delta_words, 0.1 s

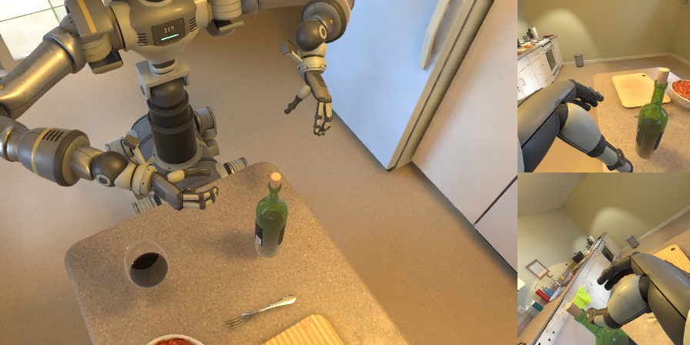R -77 729 501, 92 11 37, 38 -1 -93, 35, tips 13 17 104, 20 65 105, 5 65 105, -8 34 55, -18 33 50. L 130 759 704, -40 78 -48, -66 11 74, 81, tips 13 10 103, 18 -89 104, 3 -90 105, -11 -90 102, -24 -88 86. Camera 1080, 3 81 59, 100 -3 0

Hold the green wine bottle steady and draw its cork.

R right 13 down 8 near 6 tipaway 1 tipright 2 open 10t500492500i500504500m500503501r500500501l501500501 L right 2 down 41 near 12 tipnear 7 ccw 2 tipleft 6
